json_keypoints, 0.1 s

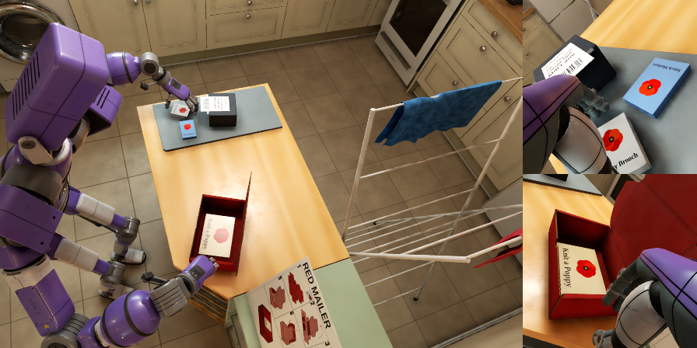R 477 -162 918, -2 10 -100, 52 85 7, 31, tips 15 24 124, 21 70 125, 4 70 125, -12 71 122. L 256 507 835, 1 -3 -100, -100 5 -2, 96, tips 15 11 123, 21 -105 124, 4 -105 125, -13 -106 122. Base. Camera 580 -431 1986, 3 51 -86, 99 12 11
{"right": {"points": [479.6, -173.4, 1037.6, 463.6, -183.6, 916.4, 490.1, -140.2, 920.0], "thumb": [14.7, 23.9, 124.0], "index": [20.7, 69.9, 125.4], "middle": [4.3, 69.9, 125.1], "ring": [-12.2, 71.0, 121.6]}, "left": {"points": [254.6, 510.8, 954.9, 198.3, 509.4, 834.1, 314.2, 504.1, 835.9], "thumb": [15.3, 11.1, 123.3], "index": [20.9, -105.1, 124.2], "middle": [4.0, -105.3, 125.4], "ring": [-12.8, -106.3, 121.7]}, "base": [0.0, 0.0, 0.000]}

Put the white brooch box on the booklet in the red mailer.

{"right": {"thumb": [14.6, 23.9, 124.0], "index": [20.7, 70.1, 125.4], "middle": [4.2, 69.9, 125.1], "ring": [-12.2, 71.6, 121.6]}, "left": {"points": [255.5, 511.0, 944.9, 199.3, 510.1, 824.0, 315.1, 503.9, 825.9], "thumb": [14.9, 11.7, 123.1], "index": [20.9, -105.8, 124.2], "middle": [4.0, -105.1, 125.4], "ring": [-12.8, -106.2, 121.7]}, "base": [-0.1, -0.2, 0.000]}
